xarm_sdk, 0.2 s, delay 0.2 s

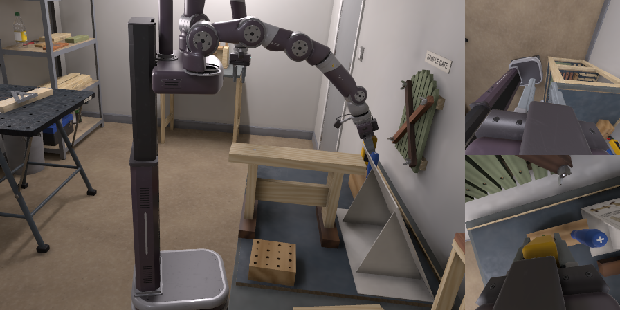R 682 -298 1021, 39 -14 -91, -34 -94 0, 46. L 292 320 1131, 1 0 -100, 94 -35 1, 30. Base. Camera -73 -1535 1572, 17 90 -41, 98 -16 6
right.set_servo_cartesian([682.4, -297.6, 1020.6, -179.9, -24.2, -20.1])
right.set_gripper_position(416)
left.set_servo_cartesian([292.1, 320.0, 1131.1, 179.7, -0.2, 69.7])
left.set_gripper_position(274)
base.move(0.0, 0.0, 0.0)

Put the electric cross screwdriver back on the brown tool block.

right.set_servo_cartesian([681.6, -297.8, 1020.2, -180.0, -24.2, -20.1])
right.set_gripper_position(678)
left.set_servo_cartesian([291.8, 320.3, 1131.0, 179.6, -0.2, 69.7])
base.move(0.0, 0.1, 0.0)
